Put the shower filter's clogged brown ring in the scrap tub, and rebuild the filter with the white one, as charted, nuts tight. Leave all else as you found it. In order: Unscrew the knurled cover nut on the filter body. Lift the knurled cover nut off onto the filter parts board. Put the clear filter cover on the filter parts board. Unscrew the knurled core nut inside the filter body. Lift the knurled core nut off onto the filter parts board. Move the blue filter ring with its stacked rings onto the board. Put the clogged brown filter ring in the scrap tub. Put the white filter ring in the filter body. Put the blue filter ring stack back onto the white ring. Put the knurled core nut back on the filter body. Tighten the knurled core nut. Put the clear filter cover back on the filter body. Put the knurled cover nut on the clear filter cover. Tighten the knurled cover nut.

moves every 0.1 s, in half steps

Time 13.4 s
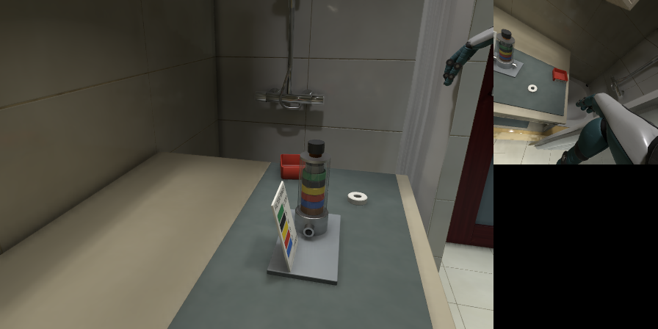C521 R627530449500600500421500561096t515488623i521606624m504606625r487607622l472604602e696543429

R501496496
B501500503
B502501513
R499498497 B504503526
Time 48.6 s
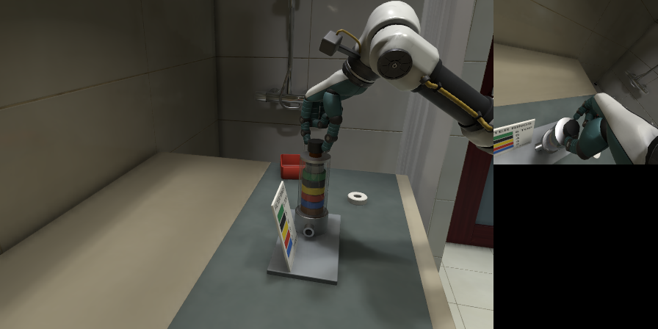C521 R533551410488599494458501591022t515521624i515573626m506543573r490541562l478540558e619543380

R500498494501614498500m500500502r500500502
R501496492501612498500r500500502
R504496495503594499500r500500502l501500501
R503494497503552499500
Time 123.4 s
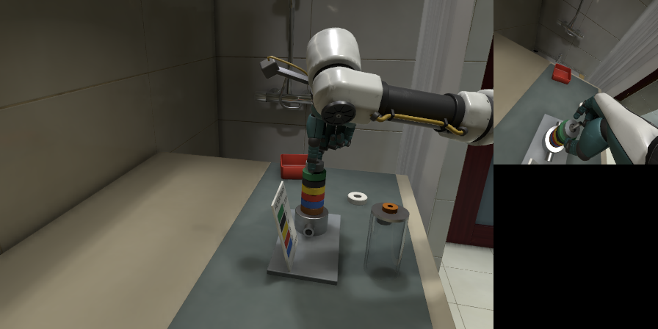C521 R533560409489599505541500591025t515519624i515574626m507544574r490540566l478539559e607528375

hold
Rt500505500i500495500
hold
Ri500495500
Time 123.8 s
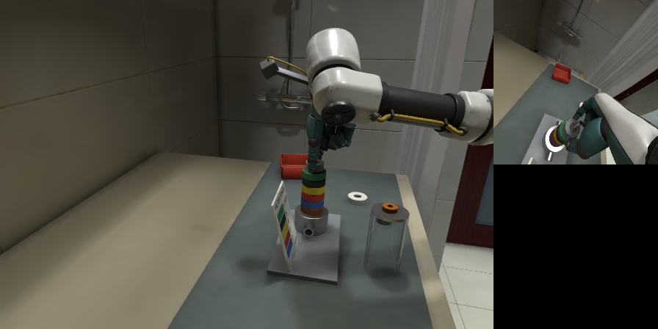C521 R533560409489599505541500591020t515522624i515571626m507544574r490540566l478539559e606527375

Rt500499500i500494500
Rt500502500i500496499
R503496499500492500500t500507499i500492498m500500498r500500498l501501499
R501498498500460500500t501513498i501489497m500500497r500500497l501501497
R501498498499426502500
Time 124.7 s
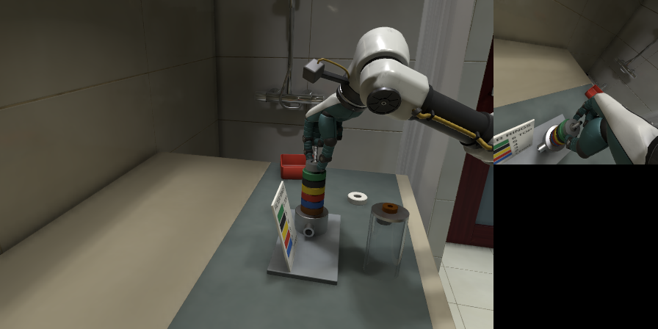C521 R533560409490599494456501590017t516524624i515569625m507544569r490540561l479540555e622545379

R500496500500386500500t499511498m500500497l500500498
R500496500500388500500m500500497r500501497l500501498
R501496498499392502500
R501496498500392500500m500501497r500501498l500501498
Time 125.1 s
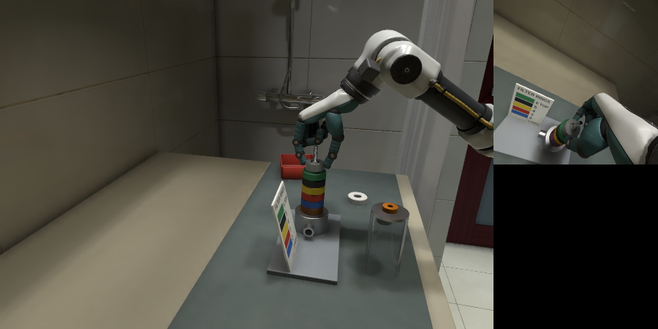C521 R533560409496599489405500530017t516524624i515568625m507544565r490541558l478541553e628549395

R501496498498390499500
R501496498498388499500
R501498496498388499500t499511497r500501499l500501499
R501498496498388499500
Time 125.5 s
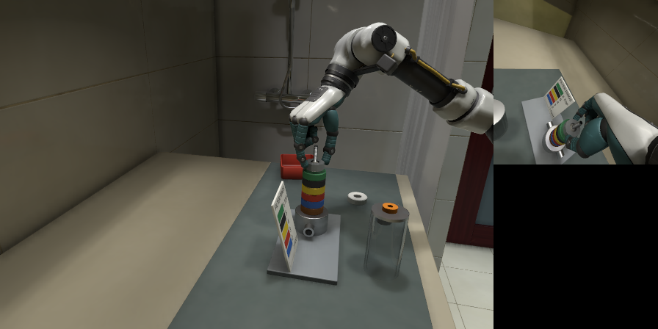C521 R533560409506599490412500452017t516524624i515569625m507545563r490541557l478541551e622540411

R503496497498406499500
R503494497498448499500r499501499
R503496497500482500500
R504496499
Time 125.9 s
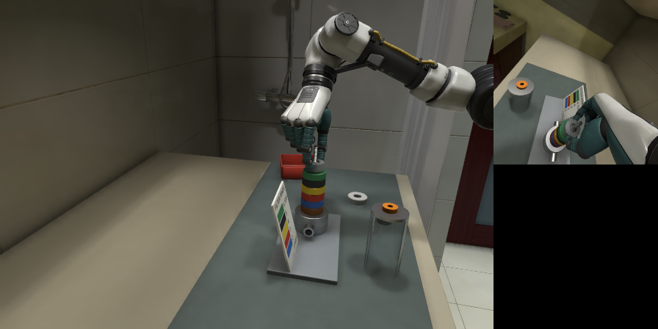C521 R532560409510599493441500419018t515524624i515568625m507545563r490542556l478542551e614530412

hold
Rt499507499i501493499
Rt500501500i500498500
R503496499500518500500t500498500i500501500
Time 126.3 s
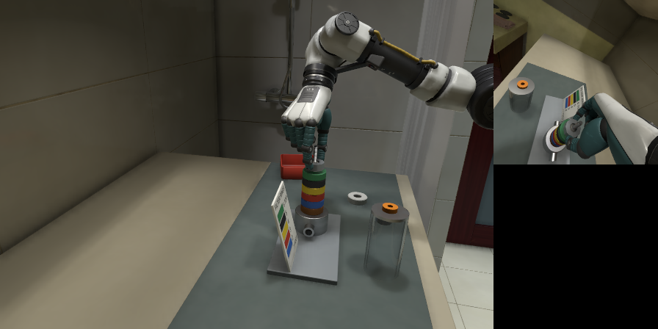C521 R533560409510599492440500420019t515523624i515570626m507545563r490542556l478542551e614530412

R504498499502556501500t500496500i500503500
R506498500502590501500t500496500i500504500
R506496500500606500500t501497500
R503496497500612500500i500502500m500500501r500500501
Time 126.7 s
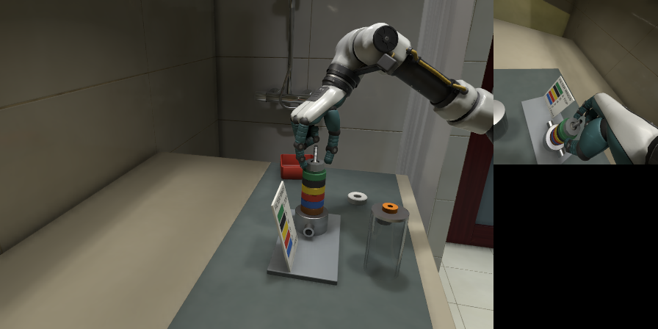C521 R533560410504599488404500472025t515519624i515573626m507545563r490542556l478542551e624542411

R502496494500612500500m500499505r501498503l500500503
R502498494500610500500m500499506r500498506l501498505
R503498497502610501500m499500506r500498505l501498506
R503498497503610499500m499500506l500499503
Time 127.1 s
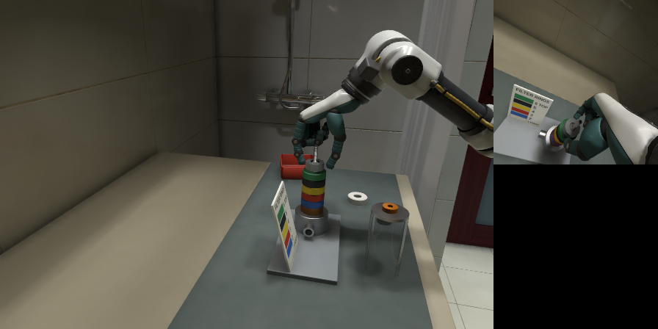C521 R533560410494599489414500551025t515519624i515574626m506544569r490540562l478540556e628549393

R504496495503610499500m499500505r500500502l500500502
R502496494501612498500m500500502r500500502l500500502
R502496494501614498500m500500502
R502496494503612499500r500500502
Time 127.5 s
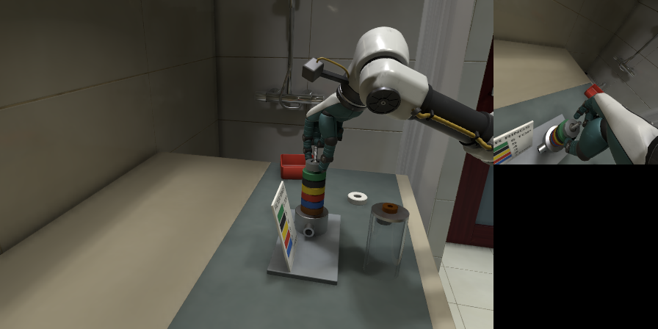C521 R533560410488599496478501598025t515519624i515575626m506544573r490540564l478540558e620543378

R500496494503608499500r500500502
R500496494501604498500l501499501
R503494497500576500500
R505494497502534501500r500500501
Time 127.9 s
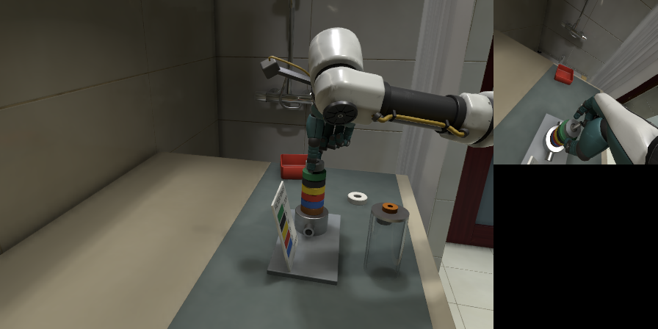C521 R533560409489599505539500592025t515519624i515575626m506543574r490540565l479539559e607529375

hold
hold
hold
hold
Rt499504500i500494499
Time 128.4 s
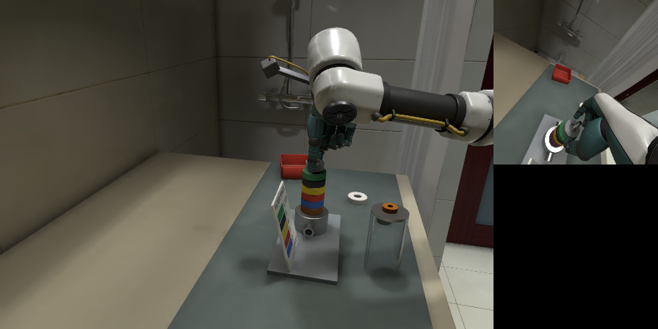C521 R533560409489599505540500591025t515519624i515575626m506543574r490540566l479539559e607528375

R501496498
Rt499504500i500494500
Rt500504500i500496500
Ri500496500
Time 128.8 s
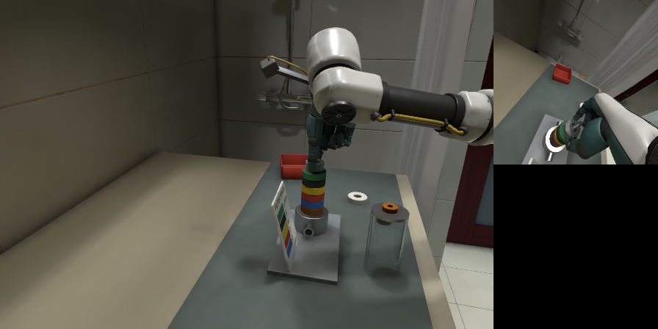C521 R533560409489599505540500592018t515523624i515569625m506543574r490540566l479539559e607528375

R503496499500492500500t501500500i500497500
R503498499500460500500t501503499i501496499
R503498499500424500500t500507498i501492498m500500498r500501498l500500498
R503496499500402500500t500511498i502488497m500500497r500500497
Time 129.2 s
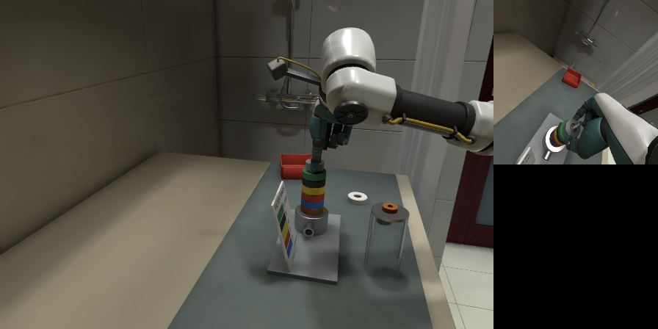C521 R533560409488599501513500599017t516524624i515568625m506543573r490540566l479539559e612535375

R502496501500394500500m500500497l501500497
R502496501500388500500m500500497r500500497
R502496501500388500500m500500497r500500497l501501497
R502496501500390500500m500500497
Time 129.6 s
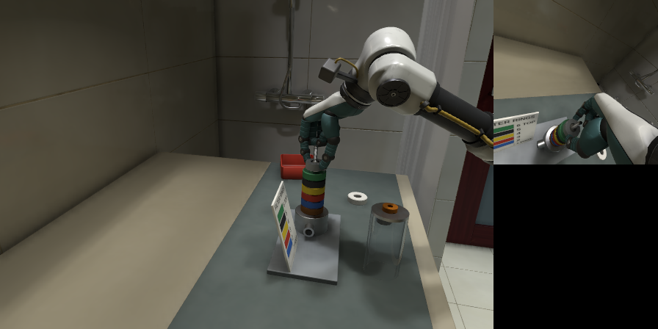C521 R533560409491599492438501578016t516525624i516568625m506544569r490540562l479539556e624547382

R500496500499390502500m500500497r500500497l500500498
R501496498499388502500m500500497l500500498
R501496498500388500500
R501496498500388500500m500500497r500501497l500501498
